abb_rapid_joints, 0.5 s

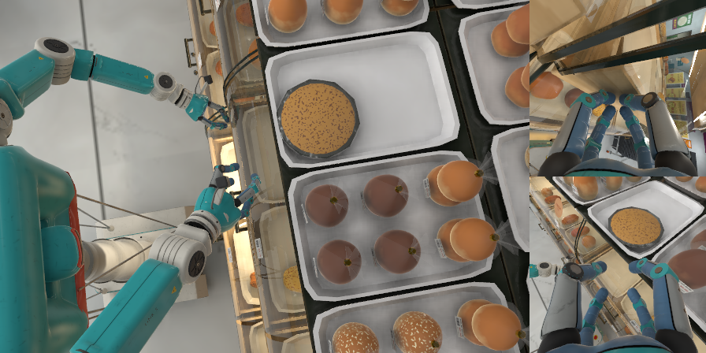R joints 144 28 -130 97 131 -3 158, 515 73 493, 54 59 -60, 29 -80 -52, 44, tips 0 -29 123, 29 0 123, 0 29 123, -28 0 123. L joints 9 48 -37 75 -32 16 -76, 485 348 19, 75 -50 -44, 59 21 78, 12, tips 0 12 122, 13 0 123, 0 -13 123, -13 0 123. Torso joints 678. Camera 530 -70 1310, 4 17 -98, 99 -17 1
T_ROB_R: MoveAbsJ [144.4,28.3,-130.5,97.1,130.6,-2.9,157.6], vmax, fine, tool0;
T_ROB_R: g_MoveTo 44.1;
T_ROB_R: Set_thumb [0.0,-28.6,123.5];
T_ROB_R: Set_index [28.6,0.0,123.2];
T_ROB_R: Set_middle [0.0,28.9,123.4];
T_ROB_R: Set_ring [-28.4,0.0,123.3];
T_ROB_L: MoveAbsJ [8.5,47.9,-37.3,75.5,-31.8,15.6,-76.0], vmax, fine, tool0;
T_ROB_L: g_MoveTo 11.6;
T_ROB_L: Set_thumb [0.0,11.9,121.6];
T_ROB_L: Set_index [13.4,0.0,122.7];
T_ROB_L: Set_middle [0.0,-13.1,123.1];
T_ROB_L: Set_ring [-13.0,0.0,122.8];
Set_torso [677.5];

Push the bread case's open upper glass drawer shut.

T_ROB_R: g_MoveTo 43.9;
T_ROB_R: Set_thumb [0.0,-29.1,123.4];
T_ROB_R: Set_index [28.9,0.0,123.1];
T_ROB_R: Set_middle [0.0,28.8,123.4];
T_ROB_R: Set_ring [-28.5,0.0,123.1];
T_ROB_L: MoveAbsJ [5.3,51.2,-36.5,81.1,-31.4,13.9,-75.1], vmax, fine, tool0;
T_ROB_L: g_MoveTo 66.1;
T_ROB_L: Set_thumb [0.0,49.6,122.4];
T_ROB_L: Set_index [33.0,0.0,122.7];
T_ROB_L: Set_middle [0.0,-32.8,123.1];
T_ROB_L: Set_ring [-32.7,0.0,122.8];
